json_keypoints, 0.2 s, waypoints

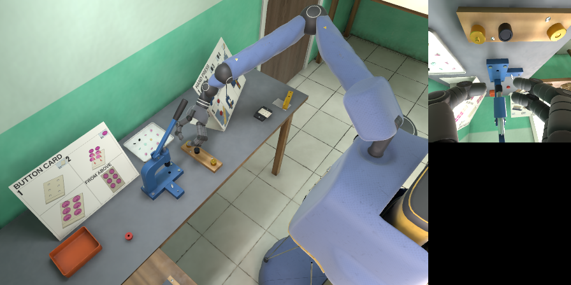R 722 203 126, -14 73 -67, -99 -8 11, 46, tips 0 -35 158, 15 33 160, -15 33 160. Camera -38 702 1238, 47 -41 -78, -69 -73 -3
{"arm": {"points": [738.7, 115.4, 207.2, 755.0, 205.3, 122.7, 689.6, 199.9, 130.1], "thumb": [0.0, -35.2, 158.5], "index": [15.2, 33.4, 159.9], "middle": [-15.2, 33.2, 160.0]}}

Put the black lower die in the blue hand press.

{"arm": {"points": [719.7, 93.4, 198.0, 748.7, 178.8, 112.2, 683.0, 183.8, 120.6], "index": [15.2, 33.4, 159.8], "middle": [-15.2, 33.2, 159.9]}}
